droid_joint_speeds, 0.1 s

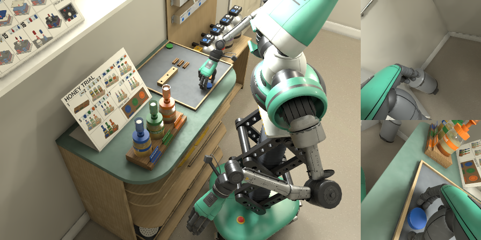R joints 90 113 -131 120 110 -27 -68, 240 -373 823, 0 0 -100, 68 73 0, 54, tips 15 12 124, 24 81 125, 6 82 125, -10 40 66, -22 39 59. L joints -25 41 34 133 29 -86 38, 350 455 970, -1 1 -100, -82 -57 0, 96, tips 15 12 123, 21 -106 124, 4 -106 125, -12 -107 122, -28 -104 102. Torso joints 321. Base. Camera 448 1001 2083, -3 -67 -74, -100 5 -1

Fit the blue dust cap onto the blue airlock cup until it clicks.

[0.00, 0.00, 0.00, 0.00, 0.00, 0.00, 0.00, 0.50, -0.001, 0.063, 0.000, 0.000, -0.061, 0.000, 0.000, -0.051, -0.001, 0.000, 0.000, 0.000, 0.000, 0.000, 0.000, 0.00, 0.00, 0.00, 0.00, 0.00, 0.00, 0.00, 0.00, 0.000, 0.000, 0.000, 0.000, 0.000, 0.000, 0.000, 0.000, 0.000, 0.000, 0.000, 0.000, 0.000, 0.000, 0.000, 0.000, 0.000, 0.000, 0.00]
